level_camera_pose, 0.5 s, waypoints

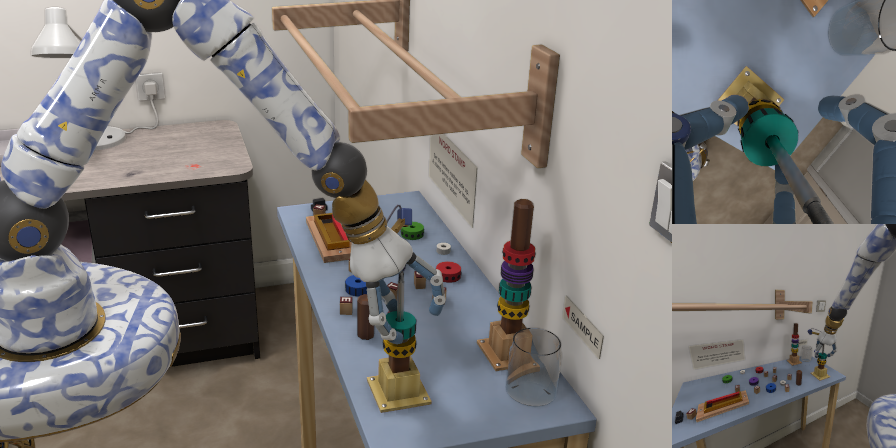R 95 659 973, 39 92 -2, 43 -20 -88, 65, tips 0 -41 147, 34 20 147, -36 21 147. Base. Camera 799, -1 46 89, 100 1 0
R524665493539592498543480412065t500500500i500500500m500500500 B500500500

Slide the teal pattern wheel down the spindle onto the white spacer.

R524662493539592498543480412066i501500500m500499500
